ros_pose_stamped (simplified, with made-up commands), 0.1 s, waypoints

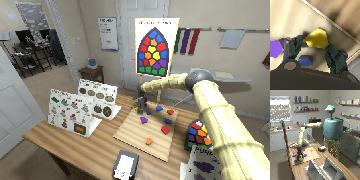R 923 -62 897, 0 0 -100, 98 -19 0, 81. Base. Head 0 33. Camera 139 -1 1627, 83 0 -55, 0 -100 0
pose: {position: {x: 0.9227, y: -0.0619, z: 0.8966}, orientation: {x: 0.771, y: 0.637, z: 0.000, w: 0.002}}
gripper: {position: 0.0811}
base: {forward: 0.0000, left: 0.0000, turn_left: 0.000}
head: {pan: -0.003, tilt: 0.584}

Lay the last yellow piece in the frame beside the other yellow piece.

pose: {position: {x: 0.9232, y: -0.0614, z: 0.8962}, orientation: {x: 0.774, y: 0.633, z: 0.000, w: 0.003}}
base: {forward: 0.0001, left: 0.0001, turn_left: -0.001}
head: {pan: -0.001, tilt: 0.584}
